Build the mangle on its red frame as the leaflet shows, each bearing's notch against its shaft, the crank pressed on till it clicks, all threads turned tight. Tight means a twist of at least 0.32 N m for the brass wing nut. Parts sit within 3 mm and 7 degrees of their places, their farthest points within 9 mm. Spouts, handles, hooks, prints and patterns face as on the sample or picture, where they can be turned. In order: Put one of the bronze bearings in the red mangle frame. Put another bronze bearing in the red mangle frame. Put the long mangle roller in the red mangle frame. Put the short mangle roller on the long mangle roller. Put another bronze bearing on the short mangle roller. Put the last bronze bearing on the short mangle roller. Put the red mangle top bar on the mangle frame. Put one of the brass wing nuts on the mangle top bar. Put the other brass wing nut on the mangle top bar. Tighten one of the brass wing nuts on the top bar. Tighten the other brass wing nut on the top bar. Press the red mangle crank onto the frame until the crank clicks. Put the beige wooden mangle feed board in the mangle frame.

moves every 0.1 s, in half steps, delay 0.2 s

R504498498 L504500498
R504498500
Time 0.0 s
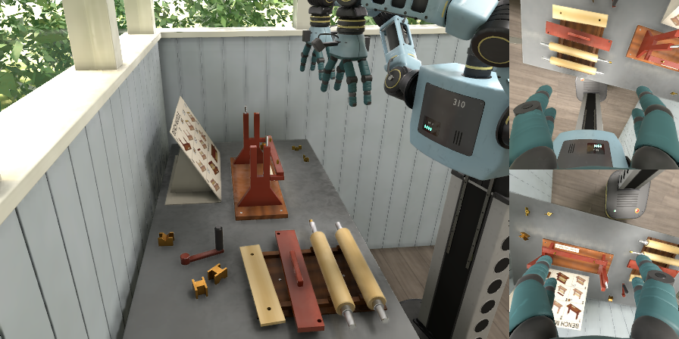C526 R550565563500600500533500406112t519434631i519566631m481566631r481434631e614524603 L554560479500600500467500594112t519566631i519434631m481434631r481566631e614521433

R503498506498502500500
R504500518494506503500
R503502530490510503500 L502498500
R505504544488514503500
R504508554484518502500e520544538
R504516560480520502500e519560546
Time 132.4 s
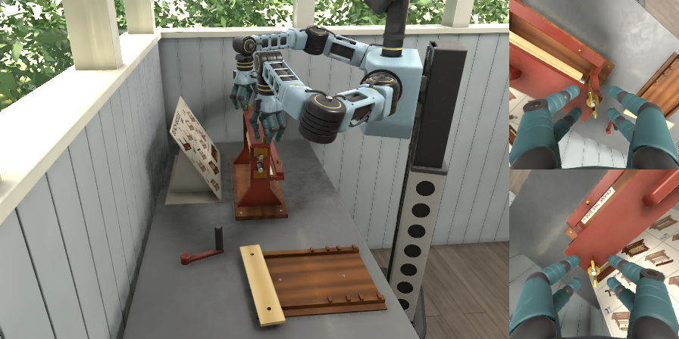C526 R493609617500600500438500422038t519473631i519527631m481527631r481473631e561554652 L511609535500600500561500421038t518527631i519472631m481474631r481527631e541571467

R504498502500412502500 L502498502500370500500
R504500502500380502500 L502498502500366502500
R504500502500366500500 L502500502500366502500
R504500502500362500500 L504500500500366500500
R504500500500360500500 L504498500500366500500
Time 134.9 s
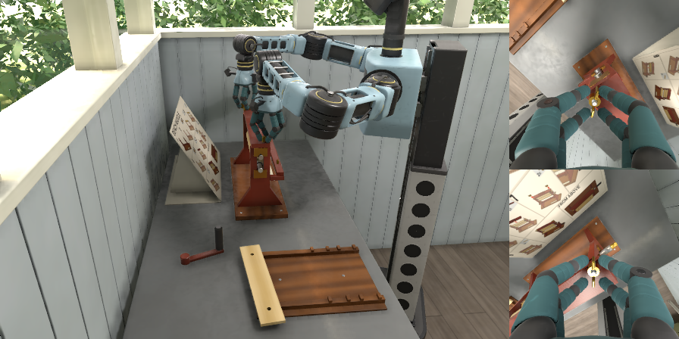C526 R493608617500600500553500585011t519486631i519513631m481514631r481484630e560560654 L511608535500600500415500552009t518513631i519488631m481488631r481512631e541569467

Rt500504500i500495500m500496500r500503500 Li500505500m500499500r500495500
R502500502500508500500t500504500i500495500m500496500r500503500 L502500502500506500500t500498499i500501499m500503499r500498499
R502500500500542500500t500499500i500501500m500501500r500503501 L502500502500540500500t500487495i500517491m500520491r500483491
R504500502500582500500i500501500r500503501 L502500500500578500500t500477488i500530478m500535478r500468477
R504500502500612500500r500504501 L502498500500606500500t500472482i500537467m500541466r500460464
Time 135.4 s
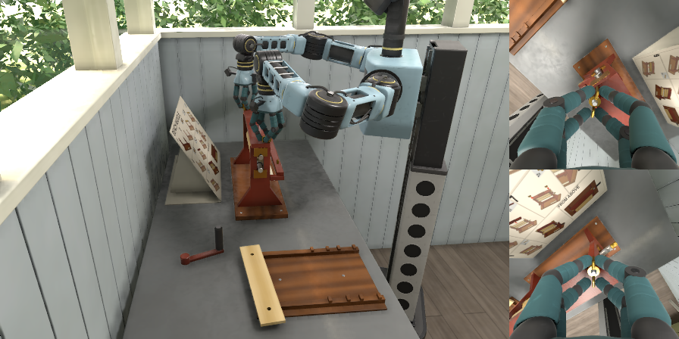C526 R493608617500600500556500583001t519490631i519508631m481509631r481488630e560560654 L511609535500600500416500554004t518514631i519494630m481489631r481507631e541569467

R504500502500626500500r500505500e502490496 L502498500500618500500t500474483m500539467
R502498502500630500500r500506500 L504498502500622502500t500475484
R502498502500632500500t500512495i500482491m500483492r500516491 L504498502500624502500r500461465
R504498502500632500500t500522488i500467478m500467479r500530478 L504498502500624502500
R504498502500628500500t500529481i500461466m500457465r500537466 L504496502500624500500e498498502
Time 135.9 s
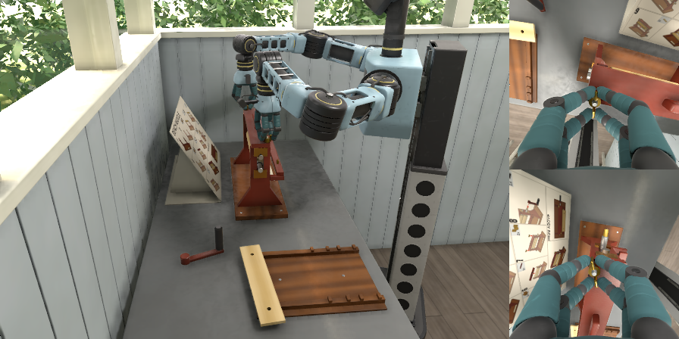C526 R493608617500600500597500526005t519488631i519509631m481512631r481493631e560559653 L511609535500600500468500595000t518509629i519496629m481492630r481506630e541570467

R504498502500616500500i500463468r500536468 L504498502500624500500
R504496500500602502500t500527482r500535469 L504498502500622500500
R504496500500594502500 L504498502500612500500
R502496500500588502500 L504498502500600500500
R502496500498588500500 L506498501500592500500
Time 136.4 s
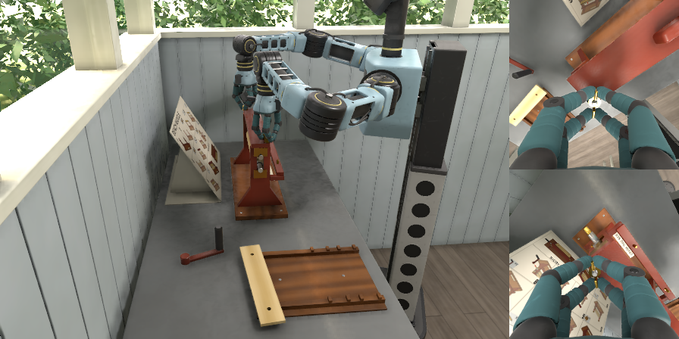C526 R493609617500600501577500437000t518491630i519505630m481510630r481497629e560558653 L511609535500600500561500579000t518509629i519496629m481493630r481506630e541570467

R502496500500582500500 L506498501500588500500
R502496500500560500500 L506498501500586500500
L506498499500582500500t500477486i500537468r500461466e502496498
L506498499500560500500
Ri500465470m500459466r500534470
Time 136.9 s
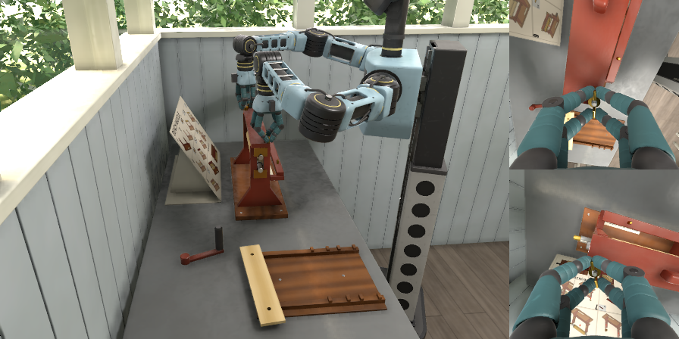C526 R493609617500600500533500406000t518490630i519504629m481511630r481497629e561557653 L511609535500600500597500526000t518508628i519494630m481493630r481507630e541571467

Lt500480487i500539467m500537469r500459465
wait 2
Rt501522488i500471479m500466477r500528480 L504496500t500485491i500532477m500529479r500466476
Rt500508496i500489494m500487494r500510494 Lt500495497i500512494m500511494r500487494
R502494502t500499500i500501500m500501500r500499500 Lt500501500i500499500m500499500r500501500
Rt500497500i500503500m500503500r500497500 Lt500503500i500497500m500497500r500503500
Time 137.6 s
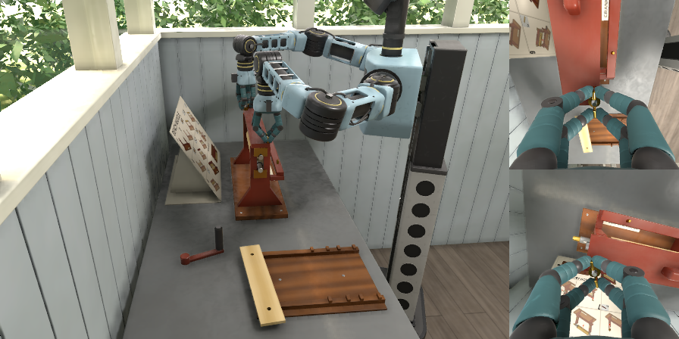C526 R493609617500600500531500405000t518490630i519504629m481511631r481497629e561556653 L511609535500600500600500507000t519507628i519493630m481494630r481508631e541570467

Rt500496500i500505500m500504500r500495500 Lt500505501i500496500m500495500r500504500
R502496500t500491500i500514500m500508499r500485500 L504496502t500512502i500490500m500488500r500511499
R502486502t500492501i500513501m500508500r500487501 L504484502t500509502i500490500m500489501
R505474506t500495501m500505500r500489501 L504470502i500493501r500506500
R508454521t500493501i500511501m500508501r500489501 L502446502t500502501
